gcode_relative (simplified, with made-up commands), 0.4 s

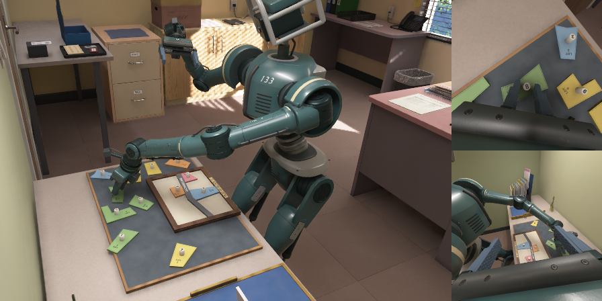R 296 -256 434, 21 91 -35, 97 -17 15, 110. L 587 -122 39, 30 -35 -89, -76 -65 0, 28. Base. Camera 787 1065 838, -41 -78 -48, -89 45 4

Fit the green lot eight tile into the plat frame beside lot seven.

T2 G91 G1 X0.8 Y-0.5 Z-1.5
